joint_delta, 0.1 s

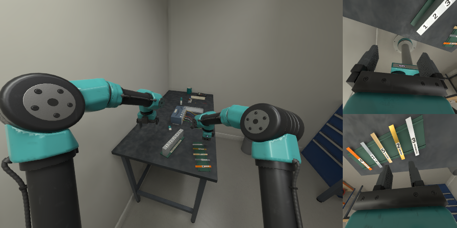R joints -15 44 90 -24 53 -53, 682 -136 948, 0 0 -100, 100 -9 0, 40. L joints -15 22 100 -22 64 25, 582 226 1106, 0 0 -100, 0 -100 0, 94. Camera 59 13 1525, 85 12 -51, 14 -99 0

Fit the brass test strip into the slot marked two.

R500513509493480437500
